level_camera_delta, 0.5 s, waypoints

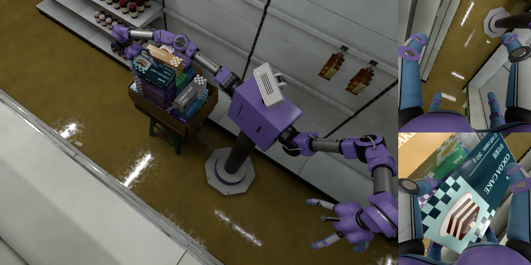R -316 1355 1134, 47 85 -25, -46 -1 -89, 131, tips 0 -77 179, 116 0 176, -1 74 179, -123 0 175. L 549 953 70, 0 100 0, -65 0 76, 195, tips 0 110 179, 110 0 179, 0 -110 179, -110 0 179. Camera 2510, 4 91 42, 100 -5 0

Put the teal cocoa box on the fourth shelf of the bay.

R489444488505484514485t500529495i500500500m502456490r493500496 L500500500
